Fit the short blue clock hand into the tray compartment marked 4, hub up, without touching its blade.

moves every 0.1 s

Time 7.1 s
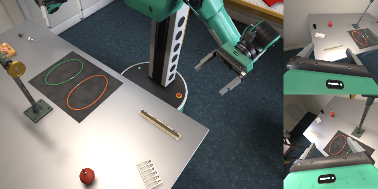C553 R437617417524563427403519484110e386650509 L557636364425550457452504588110e624680441

R500499502 L500499501
L498502498500498500500
L495508492501495500500
R500499501 L492513487501491500500
L491516484502488500492
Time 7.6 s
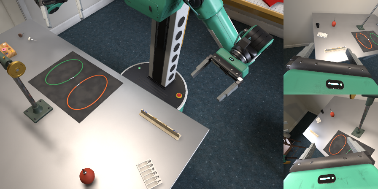C553 R437617417524563427403519484110e386650509 L555641360429551451444502583102e623681442

L490517485502486500500
L491518486502484499490
L492517488503483499500
L493516490503483500491
L494515492502483500500
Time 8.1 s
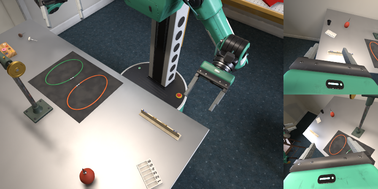C553 R437617417524563427403519484110e386650509 L550650353446554436424499564083e619685442

L495514493502483500490
L496513495503483500500
L497512497503483500491
L497512498503482499500
L497512499503483499490
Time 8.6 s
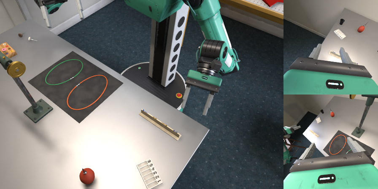C553 R437617417524563427403519484110e386650509 L548659349472559424406497533055e611690440

L498510500502485500500
L499507501502488500500
L500503501501490500500e522482484
L499503501501491500491e564447470
L500504502501492499500e575421458
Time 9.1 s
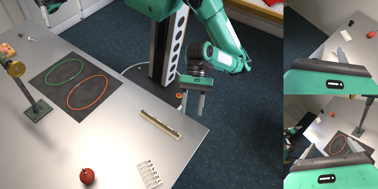C553 R437617417524563427403519484110e386650509 L547662349489561421401497512045e619682432

L499506503502492500500e561411452
L497506503502492501500e538418452
L497505503502492500491e517437458
L497506505503490500500e500455460
L497508507503486500490e488464457
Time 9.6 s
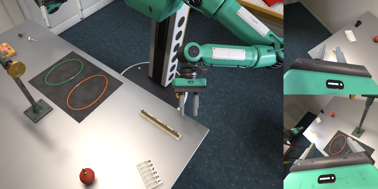C553 R437617417524563427403519484110e386650509 L546666350501563423400497496036e636644409

L498509508503484500500e483467457
L500509509503484500500e480478465
L502508510503485500500e480500478
L501507512503486500500e480517486
L499507513502488500500e479522490
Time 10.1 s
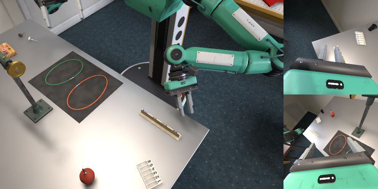C553 R437617417524564427403519484110e386650509 L547671355524567429406499467026e626638393

L498506512502490500500e483510488
L497505511502493500500e484488482
L497503510501494500500e488474478
L501501508501495500500e491474483
Le496485492
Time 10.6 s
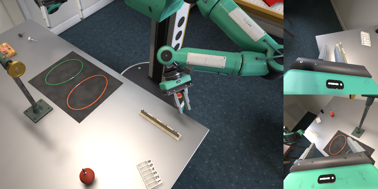C553 R437617417524563427403519484110e386650509 L546674360534568435411500454026e619632384

hold
hold
L500499502500500500500
L499500499500498500500e494499496
L496503492500495500500e490495490
L495504487500492500500e484489485
